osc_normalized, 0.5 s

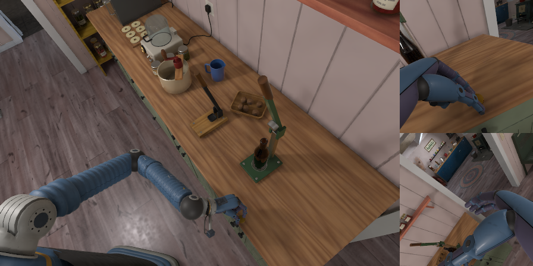R 629 -107 785, 4 98 -18, 94 -10 -32, 116, tips 15 -27 139, 23 111 142, 6 111 142, -11 111 137. L 671 418 42, 48 -16 -86, -68 -69 -24, 14, tips 16 -14 144, 15 -51 143, 7 -36 73, -9 -34 63. Camera 679 240 1036, -22 47 -85, 97 19 -14

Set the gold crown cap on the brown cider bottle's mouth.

[0.000, 0.000, 0.000, 0.000, 0.000, 0.000, -1.00, 0.000, 0.000, 0.000, 0.000, 0.000, 0.000, 0.000, 0.000, 0.000, 0.000, 0.000, 0.000, -0.007, 0.371, 0.332, 0.000, 0.005, 0.217, 1.00, 0.000, 0.000, 0.000, 0.000, 0.000, 0.000, 0.000, 0.000, 0.000, 0.000, 0.000, 0.000]
